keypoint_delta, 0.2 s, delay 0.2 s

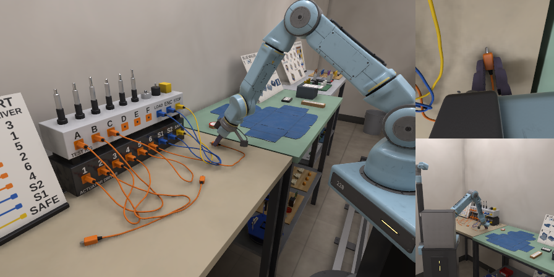R 38 448 954, -46 87 20, 40 0 92, 15. Base. Camera 1325, 0 41 91, 100 -1 0

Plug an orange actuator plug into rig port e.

R513474494506500514494500487 B500500500
